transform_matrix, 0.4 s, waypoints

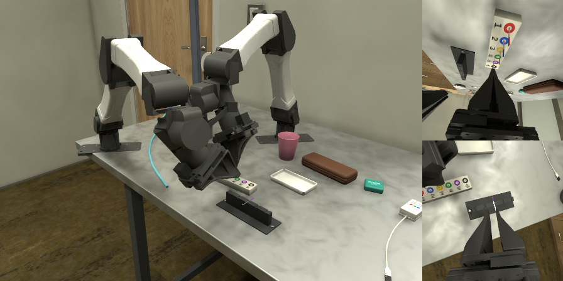R 460 36 107, -2 59 -81, 81 49 34, 14. L 342 59 64, 38 33 -87, -67 75 -1, 0. Camera 1060 -93 453, -91 12 -40, 13 99 0
right matrix: -0.593 0.805 -0.023 0.460 0.642 0.489 0.590 0.036 0.486 0.335 -0.807 0.107; gripper: 0.014
left matrix: -0.644 -0.667 0.376 0.342 -0.581 0.745 0.326 0.059 -0.498 -0.009 -0.867 0.064; gripper: 0.000

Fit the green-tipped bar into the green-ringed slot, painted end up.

right matrix: -0.591 0.806 -0.022 0.460 0.643 0.488 0.590 0.036 0.487 0.335 -0.807 0.107
left matrix: -0.644 -0.667 0.374 0.340 -0.580 0.745 0.328 0.064 -0.498 -0.006 -0.867 0.060
